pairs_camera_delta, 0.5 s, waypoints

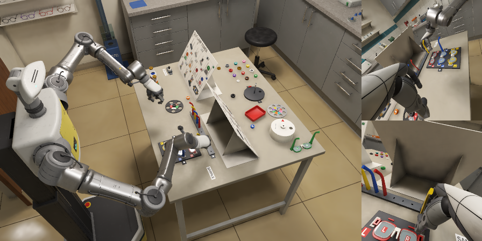R 111 133 1551, -3 36 93, 97 -23 12, 1, tips 18 39 122, 19 63 123, 7 49 68, -11 46 60. L -146 -108 1657, 7 67 74, -89 -29 34, 15, tips 16 -29 122, 18 -72 123, 7 -47 80, -11 -44 71. Base. Camera 1298, -7 -67 -74

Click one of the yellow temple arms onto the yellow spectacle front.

R: position x=-85 y=+60 z=-45 rotation rx=+0.1 ry=-0.1 rz=+0.5 grip=-1 thumb thumb_x=+0 thumb_y=+8 thumb_z=-2 index index_x=+1 index_y=-8 index_z=-4 middle middle_x=+0 middle_y=-1 middle_z=+0 ring ring_x=+0 ring_y=+0 ring_z=+0 | L: position x=+0 y=+0 z=+0 rotation rx=+0.1 ry=+0.0 rz=+0.0 grip=+1 thumb thumb_x=+0 thumb_y=+0 thumb_z=+0 index index_x=+0 index_y=+1 index_z=+0 middle middle_x=+0 middle_y=+0 middle_z=+0 ring ring_x=+0 ring_y=+0 ring_z=+0 | base forward=+0 left=+0 turn_left=+0.0
